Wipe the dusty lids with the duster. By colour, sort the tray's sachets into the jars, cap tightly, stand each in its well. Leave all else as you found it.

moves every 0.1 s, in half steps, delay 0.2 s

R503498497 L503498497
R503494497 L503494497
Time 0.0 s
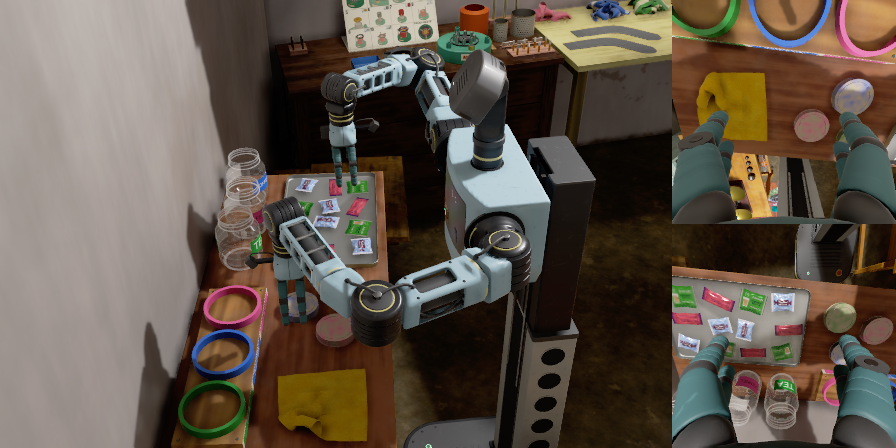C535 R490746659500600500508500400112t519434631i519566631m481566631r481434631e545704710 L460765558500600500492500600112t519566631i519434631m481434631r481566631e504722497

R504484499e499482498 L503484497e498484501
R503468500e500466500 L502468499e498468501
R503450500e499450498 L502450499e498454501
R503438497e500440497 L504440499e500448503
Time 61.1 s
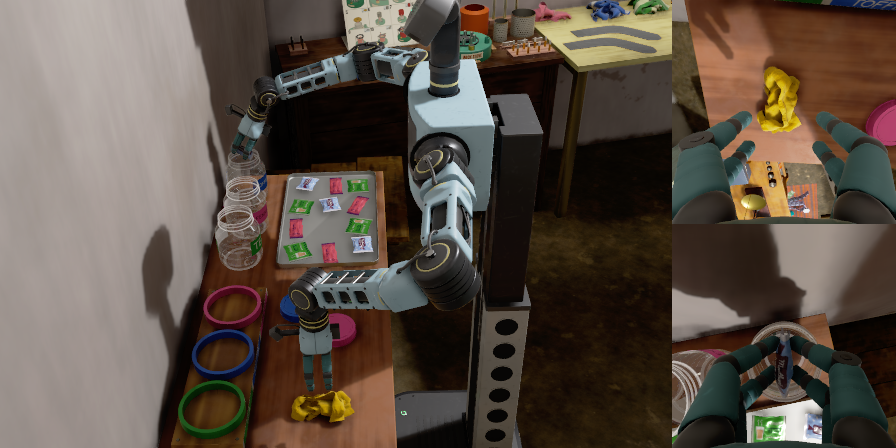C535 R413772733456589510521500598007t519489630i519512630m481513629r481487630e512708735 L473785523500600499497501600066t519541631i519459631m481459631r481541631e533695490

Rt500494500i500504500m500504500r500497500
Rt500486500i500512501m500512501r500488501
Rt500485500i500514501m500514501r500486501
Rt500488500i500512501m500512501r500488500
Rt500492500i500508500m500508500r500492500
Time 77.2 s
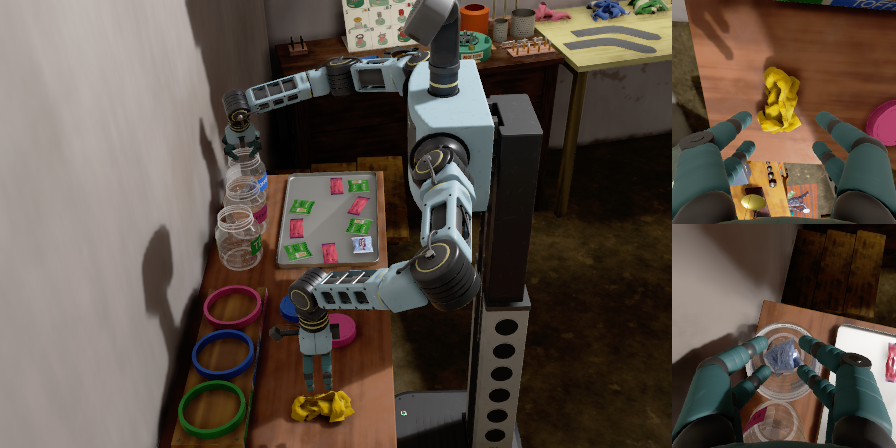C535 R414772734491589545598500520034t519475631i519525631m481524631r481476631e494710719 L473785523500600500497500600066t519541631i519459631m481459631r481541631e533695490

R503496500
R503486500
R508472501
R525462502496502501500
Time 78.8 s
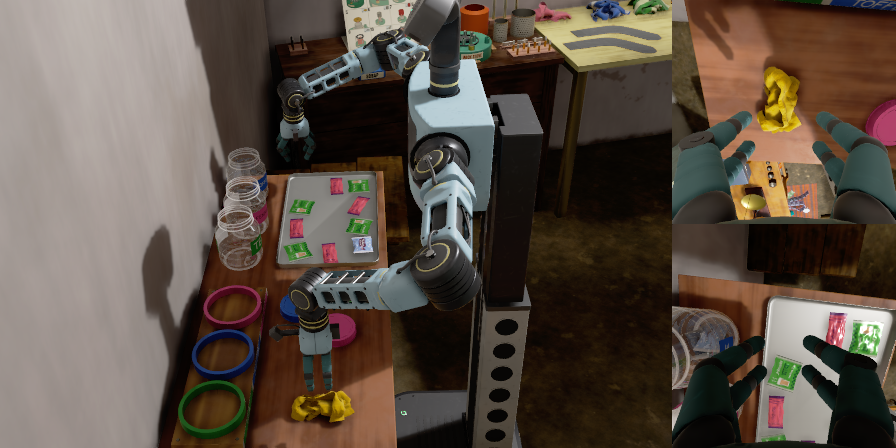C535 R456779737497598518600501509039t519473631i519527631m481528631r481472631e527703742 L473785523500600500496500600066t519541631i519459631m481459631r481541631e533695490

R604552508477508498500
R583542505482506497500
R559530505487506498500
R534516503
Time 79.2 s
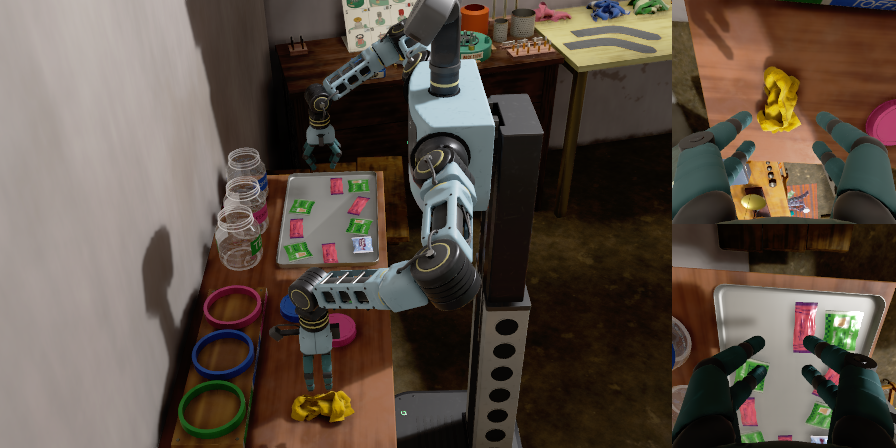C535 R474789738499600505600501504039t519473631i519528631m481528631r481472631e539696744 L473785523500600499497501600066t519541631i519459631m481459631r481541631e533695490

hold
R506500500497500500500
hold
hold
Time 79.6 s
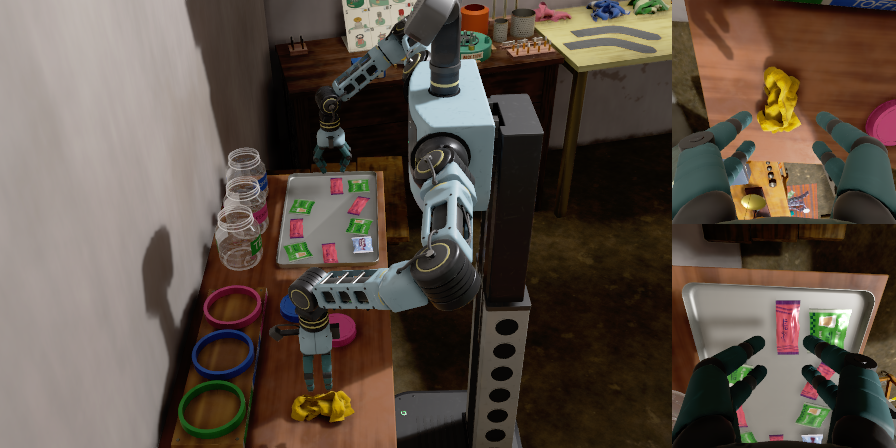C535 R480792738500600501600500502039t519473631i519528631m481528631r481472631e542694745 L473785523500600499496501600066t519541631i519459631m481459631r481541631e533695490

hold
R507528505
R509556511t500504499i500494499m500495499r500505499
R510574512t500502500i500498500m500498500r500502500
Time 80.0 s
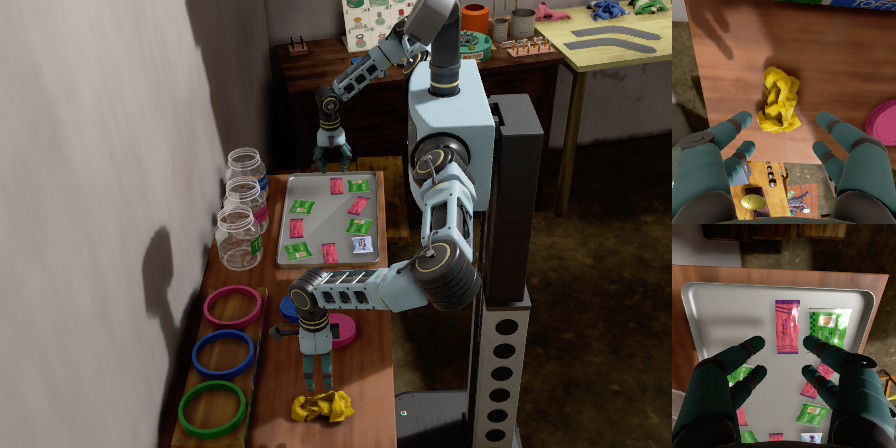C535 R480793739500600500600500502039t519473631i519528631m481528631r481472631e542694745 L473785523500600499497501600066t519541631i519459631m481459631r481541631e533695490

R509574511t500503499i500495499m500496499r500504499
R507562505501500502500t500499501i500500501m500501501r500499501
R505548503i500501501m500500501r500499501
R503528500r500499501
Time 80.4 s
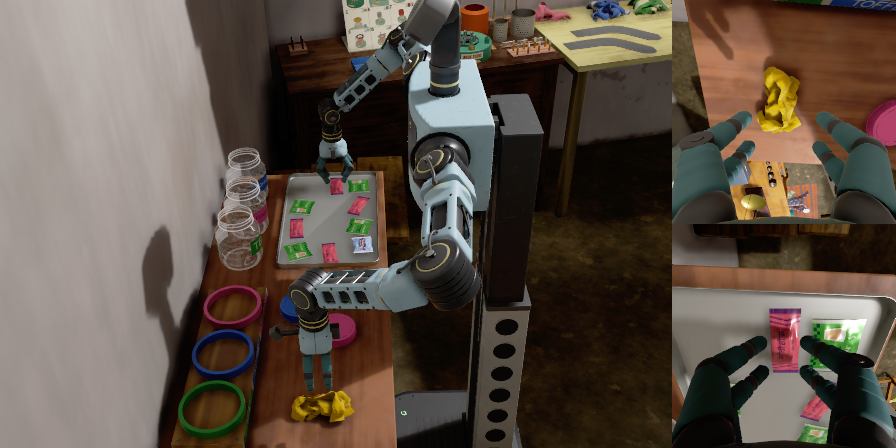C535 R481804740501600499600499502032t519475630i519524631m481525630r481475630e539698744 L473785523500600499497501600066t519541631i519459631m481459631r481541631e533695490

Ri500501500
hold
hold
hold
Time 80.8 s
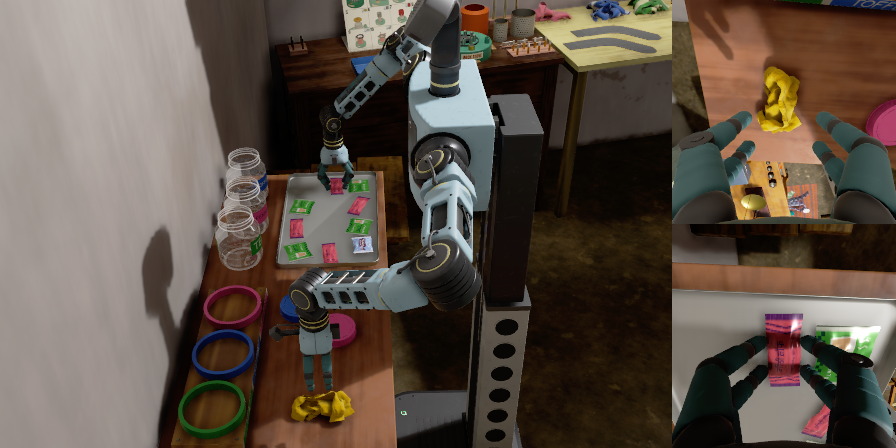C535 R481809741500600500600500502035t519474631i519525631m481526631r481474631e537702744 L473785523500600500496500600066t519541631i519459631m481459631r481541631e533695490

Rt500512500i500488500m500488500r500512500
hold
Rt500513500i500488500m500487500r500513500
Rt500504499i500495499m500495499r500505499
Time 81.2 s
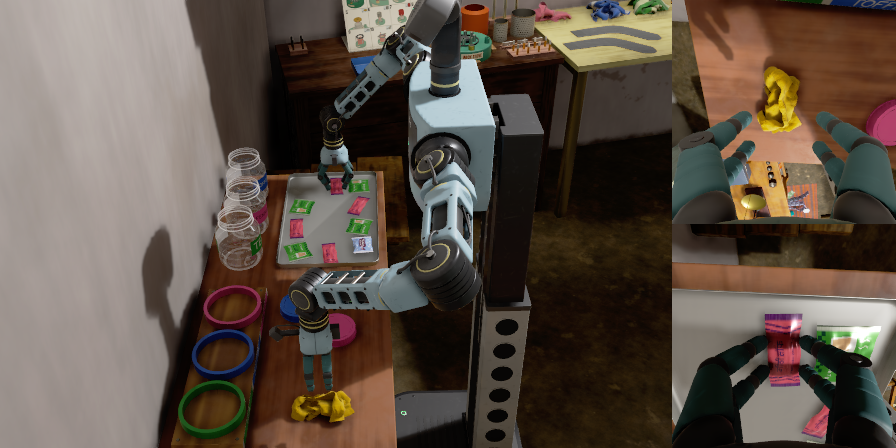C535 R481809740500600500600500502027t519478632i519521632m481522632r481478631e537702744 L473785523500600500496500600066t519541631i519459631m481459631r481541631e533695490

Rt500507497i500489496m500489496r500510496
Rt500510496i500485494m500485494r500515494
R503498500i500485494m500485494r500515494
R503486500m500488496r500512496
